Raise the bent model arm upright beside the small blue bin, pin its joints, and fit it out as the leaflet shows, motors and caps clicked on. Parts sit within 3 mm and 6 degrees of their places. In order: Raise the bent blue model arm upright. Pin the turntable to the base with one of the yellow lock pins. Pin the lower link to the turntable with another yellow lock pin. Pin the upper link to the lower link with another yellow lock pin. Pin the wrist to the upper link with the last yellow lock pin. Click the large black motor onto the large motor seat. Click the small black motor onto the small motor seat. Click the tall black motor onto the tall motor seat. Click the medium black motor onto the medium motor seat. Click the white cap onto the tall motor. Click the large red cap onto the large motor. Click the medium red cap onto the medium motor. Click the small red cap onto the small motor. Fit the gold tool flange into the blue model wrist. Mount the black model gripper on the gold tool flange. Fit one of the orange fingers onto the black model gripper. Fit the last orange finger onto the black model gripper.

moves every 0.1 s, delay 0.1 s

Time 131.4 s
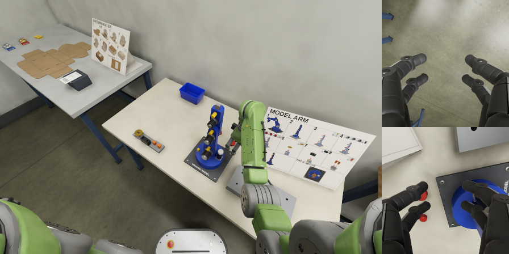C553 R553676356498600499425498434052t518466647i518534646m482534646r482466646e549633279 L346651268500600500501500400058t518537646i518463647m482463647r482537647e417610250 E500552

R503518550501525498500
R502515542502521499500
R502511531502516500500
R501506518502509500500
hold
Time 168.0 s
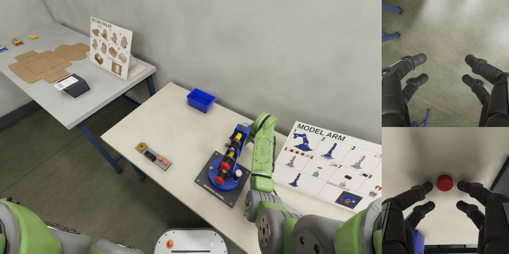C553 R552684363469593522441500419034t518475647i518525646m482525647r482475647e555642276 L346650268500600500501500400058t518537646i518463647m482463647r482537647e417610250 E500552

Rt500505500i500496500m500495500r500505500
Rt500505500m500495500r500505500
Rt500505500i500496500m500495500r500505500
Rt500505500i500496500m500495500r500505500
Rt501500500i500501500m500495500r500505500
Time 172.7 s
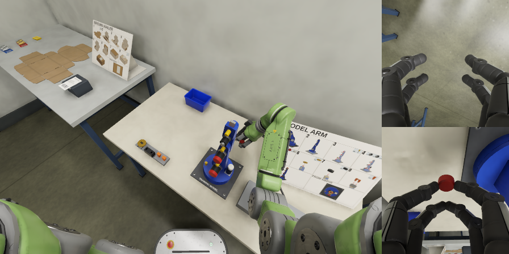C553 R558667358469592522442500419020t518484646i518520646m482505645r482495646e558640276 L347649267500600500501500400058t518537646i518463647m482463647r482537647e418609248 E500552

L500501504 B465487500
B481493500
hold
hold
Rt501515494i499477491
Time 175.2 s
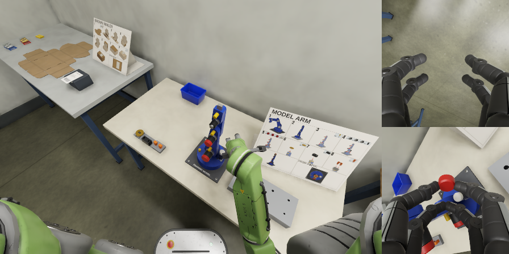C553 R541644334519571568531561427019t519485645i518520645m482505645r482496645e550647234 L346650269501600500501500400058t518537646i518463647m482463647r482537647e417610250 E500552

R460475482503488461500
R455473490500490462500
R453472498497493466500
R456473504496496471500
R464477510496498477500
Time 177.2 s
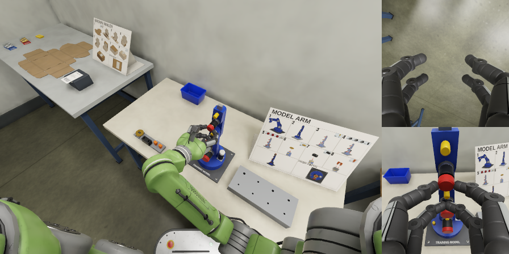C553 R513622335554537575581500441020t519484646i518519646m482505645r482495646e532641253 L347650269500600500501500400058t518537646i518463647m482463647r482537647e418610250 E500552

R504500504
R505500505t500519492i499473488m500475485r500525485
R506500506t500522490i499468485m500471481r500529481
Rt500525488i499464481m500467477r500533477
Rt500527485i500460477m500464473r500537472
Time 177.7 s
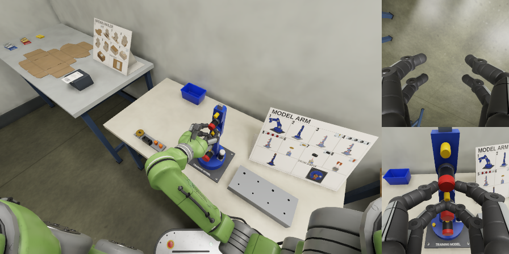C552 R514622337554537575581501441019t519485646i518520645m482505645r482495645e533641254 L347650269501600500501500400058t518537646i518463647m482463647r482537647e418610251 E500552

Rt500530482i500456473m500460468r500540468
Rt500531481i500455471m500459466r500541466
Rt500524488i500464481m500467477r500533477
R503500502t500508497i500486496m500488494r500513494
R502500500t500499500i500500501m500501500r500499500
R502500500t500499500i500501500m500501500
Rt500499500i500502500m500501500r500499500
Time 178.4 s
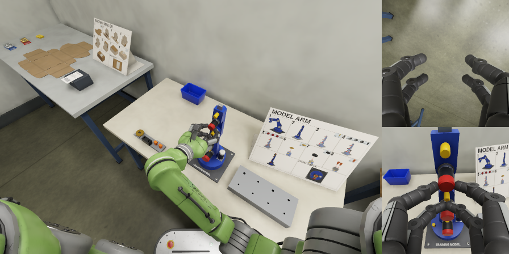C553 R514622337554537575581500441022t518483646i518521646m482507646r482494646e533641253 L347650269500600500501500400058t518537646i518463647m482463647r482537647e418610250 E500552

Rt500499500i500502500m500501500r500499500
R501500500t500495500i500505500m500507500r500493500
Rt500487500i500511500m500518500r500482500
Rt500489501i500509501m500518501r500482501
Rt500495501i500505501
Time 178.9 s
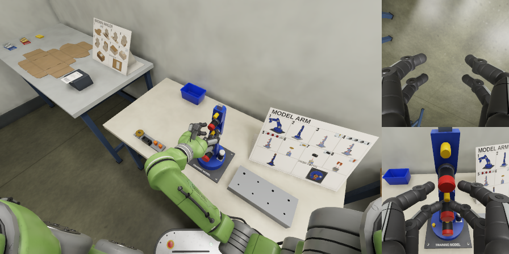C553 R514622337554537575581500441039t518474646i518529646m482517646r482483646e532641253 L347650269501600500501500400058t518537646i518463647m482463647r482537647e418610250 E500552

Rt500501500i500500501r500494500
Rt500502500i500497500
Ri500496500
R500500497i500496500r500499500 L502500501
R497501490 L509502509
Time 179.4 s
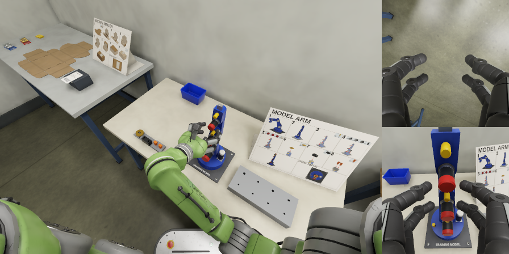C553 R514622337554537575581500441041t518473646i518529647m482526647r482474646e532641253 L347650269500600500501500400058t518537646i518463647m482463647r482537647e418610250 E500552

R496503481501499500500 L519506519
R507513470503499498500 L529510530500501500500
R522525464503500497500 L535513537
R534534471499503502500 L538514541
R540538483493507508500 L539514542
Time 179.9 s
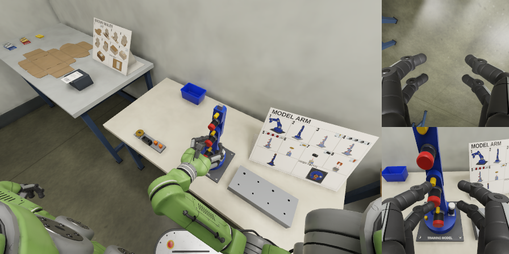C553 R518629324554534577582500442039t518473646i518527647m482526647r482473646e542643246 L359655283500600499500499400058t518537646i518463647m482463647r482537647e425614252 E500552

R541539496488511513500 L538514543501501500500
R541540505484514516500 L538515543e515508505
R541539509482515518500 L537515542e513505505
R541538511481514519500 L538515542501501499500
R540535513481512520500 L538514542
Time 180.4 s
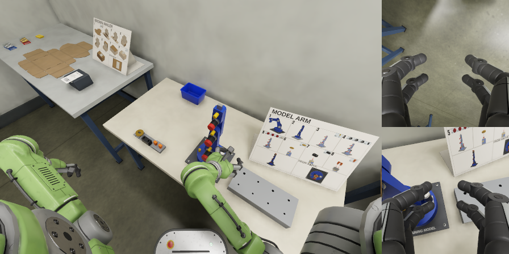C553 R539650324555565552567503425039t518473646i518527647m482526647r482473646e550644239 L379663305500600499499499400058t518537646i518463647m482463647r482537647e433620255 E500552

R539532516480510521500 L538513542501501500500
R537527519480505522500 L538514542
R534521521481501523500 L537514541
R531515522482498524500 L531511535
R529510523483495523500 L523508526
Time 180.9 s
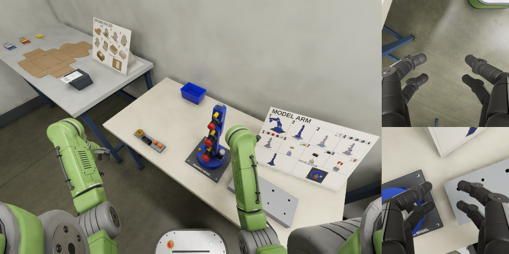C553 R557666332527595517558498418039t518473646i518527647m482526647r482473646e546643251 L398670327500600499498499400058t518537646i518463647m482463647r482537647e436625262 E500552

R524506519487495520500 L512504513
R517504513491496515500 L504500503
R509501506495498508500e508483513 L500499499501501500500e500502500
Re503489503
hold
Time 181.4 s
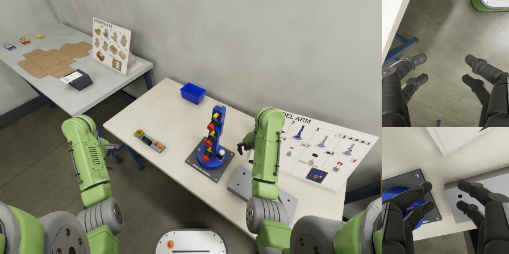C553 R565671339499600499563499422039t518473646i518527647m482526647r482473646e551635268 L403673332500600500497500400058t518537646i518463647m482463647r482537647e436628265 E500552

hold
hold
hold
hold
L500498500
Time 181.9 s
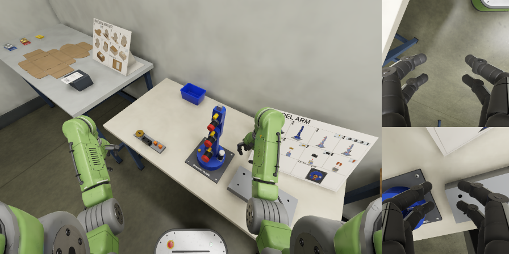C553 R565671339500600499563500422039t518473646i518527647m482526647r482473646e552634268 L403674332500600500497500400058t518537646i518463647m482463647r482537647e436629265 E500552

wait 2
L500500499
hold
R500498499 L500498499
R500494499 L500494499e500492500
R500488499 L500488499e500486500
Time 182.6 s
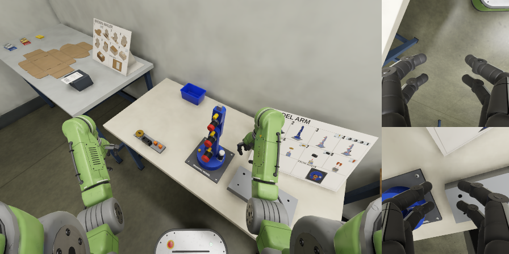C553 R565671339500600499563500422039t518473646i518527647m482526647r482473646e551634268 L403673333500600500497500400058t518537646i518463647m482463647r482537647e436628265 E500552

R501482499e501483501 L500482499e499481501
R501478499e500478500 L500477499e500477500
R500472499e500473501 L500472499e500473501
R500468499e500470501 L501468499e499472501
R500470499e500473501 L501470499e499474501
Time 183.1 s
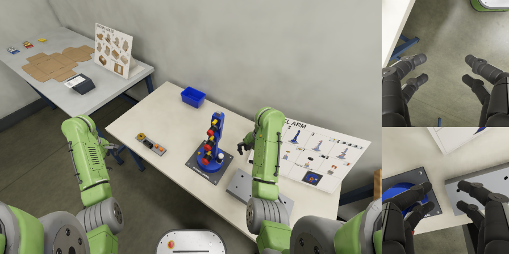C553 R565670339500600499563500422039t518473646i518527647m482526647r482473646e552634268 L402672333500600500497500400058t518537646i518463647m482463647r482537647e436627265 E500552

R501475499e500476501 L500475499e499476501
R500478499e500478501 L500478499e499477501
R500478500e500478501 L500478499e500477501
R500476500e500477501 L500476499e500477501
R500477499e500477500 L500477499e500477501
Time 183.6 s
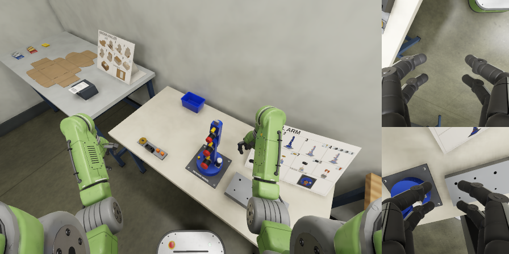C553 R565669339500600499563500422039t518473646i518527647m482526647r482473646e552633268 L403671333500600500497500400058t518537646i518463647m482463647r482537647e436626265 E500552

R500477498e500477500 L500477499e500477501
R500477499e500478500 L500477498e500477501
R501476499e500478501 L500477499e500478501
R500478499e500478501 L500478499e499479501
R500479499e500479500 L501478499e500479501
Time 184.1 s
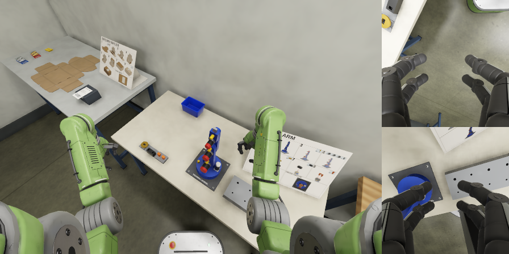C553 R565669339500600499563500422039t518473646i518527647m482526647r482473646e552633268 L402671333500600500497500400058t518537646i518463647m482463647r482537647e436626265 E500552

R500482499e500481500 L501481499e500480500
R501486499e500484500 L500486499e500483500
R501492499e500491500 L500493499e500490500
R500497499
hold
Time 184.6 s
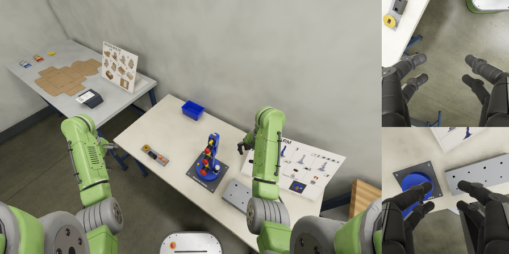C553 R565670339500600499563500422039t518473646i518527647m482526647r482473646e552633268 L402672333500600500497500400058t518537646i518463647m482463647r482537647e436626265 E500552

hold
hold
B500501499
B500506493
B501515482
B502525470
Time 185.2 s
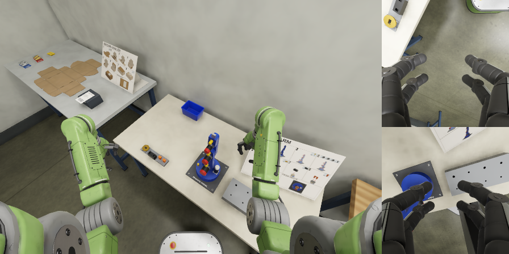C553 R565670339500600499563500422039t518473646i518527647m482526647r482473646e551633268 L402672333500600500497500400058t518537646i518463647m482463647r482537647e436626265 E500552

B503535459
L495501499 B503544449
B504551440
B506556434
B507560430
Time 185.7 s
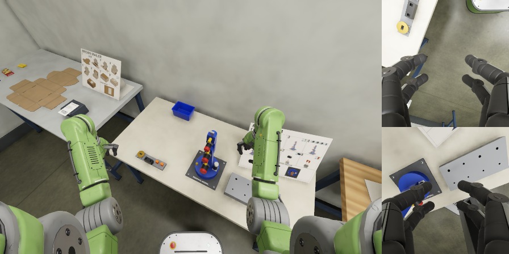C553 R565670339500600499563500422039t518473646i518527647m482526647r482473646e551633268 L402672333500600500497500400058t518537646i518463647m482463647r482537647e435626265 E500552

B507561427
B506561427
B506559429
B506556434
B505551440
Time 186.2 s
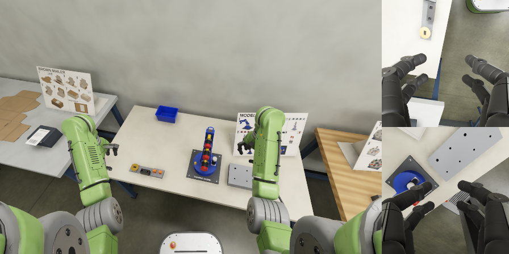C553 R565670339500600499563500422039t518473646i518527647m482526647r482473646e552633268 L403672333500600500497500400058t518537646i518463647m482463647r482537647e437626265 E500552

B504544448
B503536457
B502526468
B501516481
B500507492
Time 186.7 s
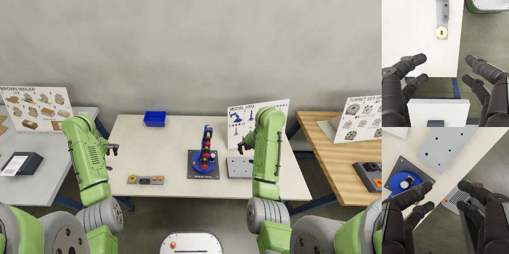C553 R566670339500600499563499422039t518473646i518527647m482526647r482473646e553633268 L404672333500600500497500400058t518537646i518463647m482463647r482537647e438626265 E500552

hold
hold
hold
hold
hold
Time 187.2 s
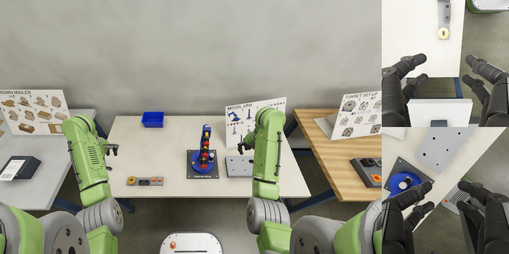C553 R565670339500600499563500422039t518473646i518527647m482526647r482473646e551633268 L402672333500600500497500400058t518537646i518463647m482463647r482537647e435626265 E500552

L499515499
L501531499
L502547499
L502557500
L503564500
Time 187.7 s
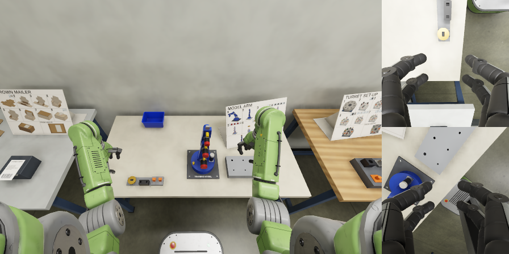C553 R565670339500600499563500422039t518473646i518527647m482526647r482473646e552633268 L403681333500600500497500400058t518537646i518463647m482463647r482537647e437631264 E500552

L503564500
L502564500
L502563500
L502552500
L502539499
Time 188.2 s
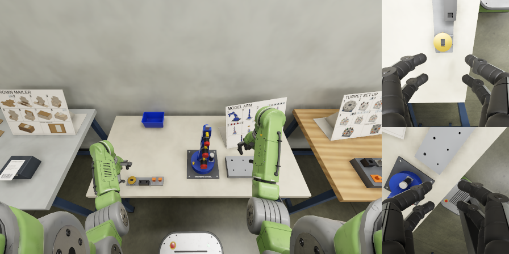C553 R565670339500600499563500422039t518473646i518527647m482526647r482473646e552633268 L404718333500600499497499400058t518537646i518463647m482463647r482537647e436640266 E500552

L501520499
L501506499501500500500
hold
hold
L500511501501499500500
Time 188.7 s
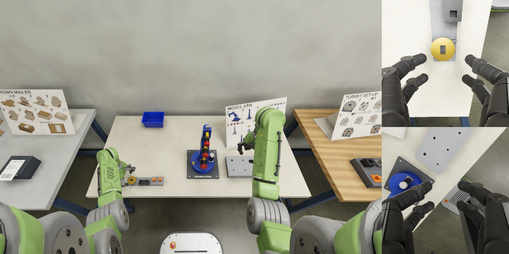C553 R565670339500600499563500422039t518473646i518527647m482526647r482473646e552633268 L404728333500600499497499400058t518537646i518463647m482463647r482537647e436641267 E500552

L501522503
L501525503500498500500
L501520502
L501511500
L500503498501500501500
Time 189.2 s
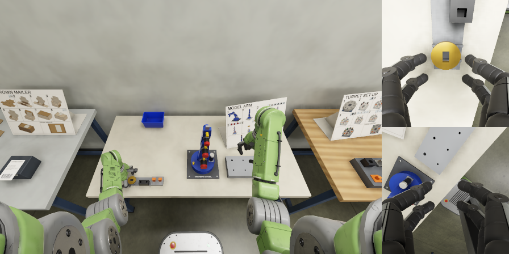C553 R565670339500600499563500422039t518473646i518527647m482526647r482473646e552633268 L404738334500600499499499400058t518537646i518463647m482463647r482537647e434640272 E500552

hold
hold
L500500500t500497500i500503500m500503500r500497500
L500502500t500495500i500505500m500505500r500495500
Li500505500m500505500r500495500
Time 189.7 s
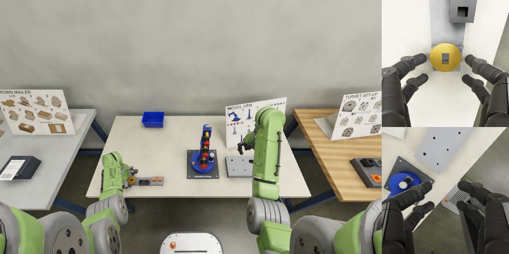C553 R565670339500600499563500422039t518473646i518527647m482526647r482473646e551633268 L404739334500600500499500400057t518537646i518464647m482464647r482537647e434641272 E500552

L500500499t500495500i500505500m500505500r500495500
Lt500495500i500505500m500505500r500495500
Lt500495500i500505500m500505500r500495500
Lt500501500i500501500m500505500r500495500
Lt500501500m500505500r500495500
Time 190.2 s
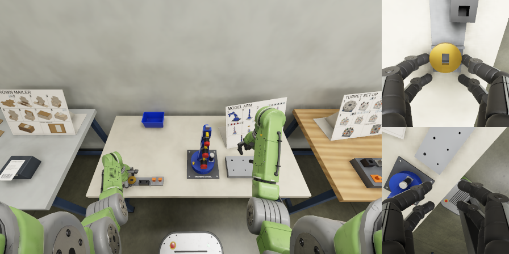C553 R565670339500600499563500422039t518473646i518527647m482526647r482473646e552633268 L404739334500600500499500400045t518530647i518469647m482471647r482529647e434641272 E500552

Lm500505500r500495500
Lm500505500r500495500
Lm500505500r500495500
Lm500505500r500495500
Lm500505500r500495500
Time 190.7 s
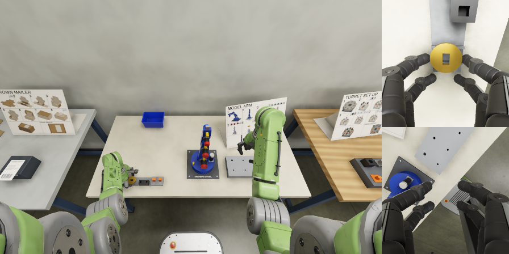C553 R565670339500600499563500422039t518473646i518527647m482526647r482473646e552633268 L404739334500600500499500400046t518532647i518469647m482478647r482522647e434641272 E500552

Lm500505500r500495500
Lm500505500r500495500
Lm500505500r500495500
Lm500505500r500495500
Lm500505500r500495500
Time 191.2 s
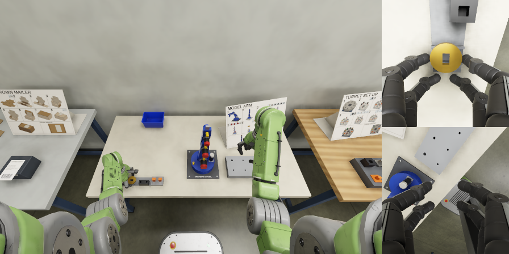C553 R565670339500600499563500422039t518473646i518527647m482526647r482473646e552633268 L404739334500600500499500400047t518532647i518469647m482485647r482515647e434641272 E500552

Lm500505500r500495500
Lm500505500r500495500
Lm500506500r500494500
Lt500496500i500506499m500505498r500495498
Lt500486497i500520495m500517491r500483491
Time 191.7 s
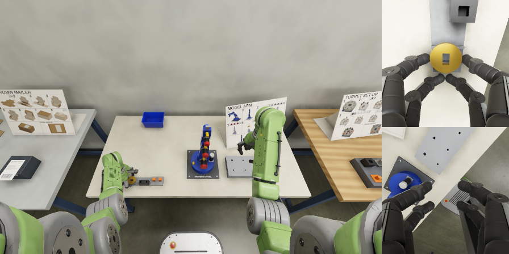C553 R565670339500600499563500422039t518473646i518527647m482526647r482473646e552633268 L404739334500600500499500400047t518532647i518469647m482493647r482508647e434641272 E500552

Lt500477492i500532488m500527482r500473482
Lt500475491i500535486m500530480r500470480
Lt500474491i500536485m500530480r500470480
Lt500475491r500470481
hold
L500497499
L500488499
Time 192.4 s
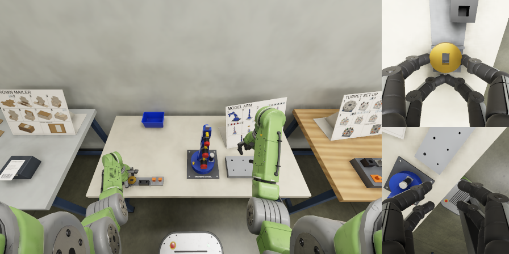C553 R565670339500600499563500422039t518473646i518527647m482526647r482473646e552633268 L404739334500600500499500400041t518529646i518471646m482495645r482505645e434641272 E500552

L503476499
L513466499
L525459499
L534454498
L539451498499499499500
